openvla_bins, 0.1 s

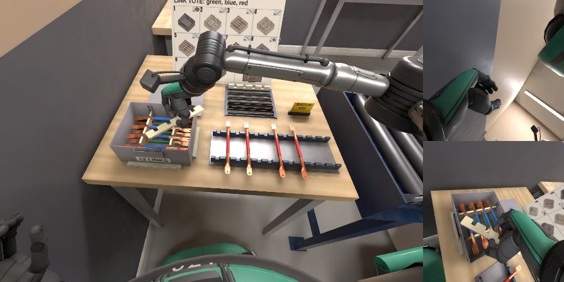R -94 -51 484, -7 73 68, -62 -57 54, 10, tips 18 29 107, 18 63 108, 7 45 64, -10 42 58, -21 41 52. L -274 131 257, 34 -94 -7, 88 29 37, 21, tips 15 -29 124, 21 -64 126, 4 -65 125, -12 -65 122, -28 -67 110. Base. Head -10 49. Camera 481, 2 -59 -81

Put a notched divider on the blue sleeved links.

126 132 130 127 126 126 0 128 128 128 128 128 128 128 128 128 128 128 128 128 128 128 128 128 128 128 128 128 55 128 128 128 128 128 128 128 128 128 128 128 128 128 128 128 128 128 128 128 128
